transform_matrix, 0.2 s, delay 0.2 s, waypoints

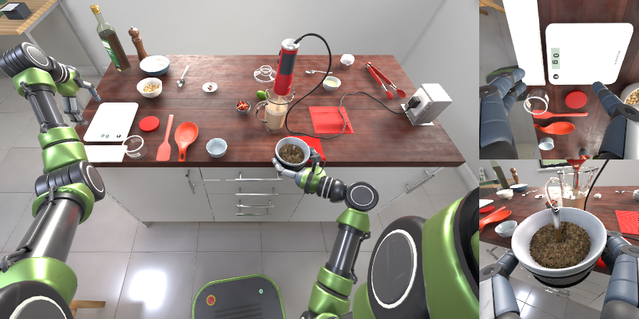R 480 -237 108, 93 19 -30, 21 -98 0, 98, tips 0 -57 145, 12 59 146, -12 58 146. L 752 428 152, 1 1 -100, 97 -24 1, 101, tips 0 60 145, 12 -58 146, -12 -58 147. Base. Head -9 56. Camera 104 -9 697, 55 -8 -83, -15 -99 0
right matrix: 0.296 0.206 0.933 0.480 0.066 -0.979 0.195 -0.237 0.953 0.004 -0.303 0.108; gripper: 0.098; thumb: 0.000 -0.057 0.145; index: 0.012 0.059 0.146; middle: -0.012 0.058 0.146
left matrix: 0.243 0.970 0.008 0.752 0.970 -0.243 0.013 0.428 0.014 0.005 -1.000 0.152; gripper: 0.101; thumb: 0.000 0.060 0.145; index: 0.012 -0.058 0.146; middle: -0.012 -0.058 0.147
base: 0.000 0.000 0.000
head: -0.149 0.979

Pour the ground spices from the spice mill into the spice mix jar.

right matrix: 0.296 0.206 0.933 0.481 0.066 -0.979 0.195 -0.237 0.953 0.004 -0.303 0.107; gripper: 0.083; thumb: 0.000 -0.027 0.145; index: 0.012 0.034 0.147; middle: -0.012 0.034 0.147
left matrix: 0.298 0.935 0.191 0.702 0.855 -0.350 0.383 0.364 0.425 0.049 -0.904 0.132; index: 0.012 -0.059 0.146; middle: -0.012 -0.059 0.146
base: -0.001 0.000 0.000
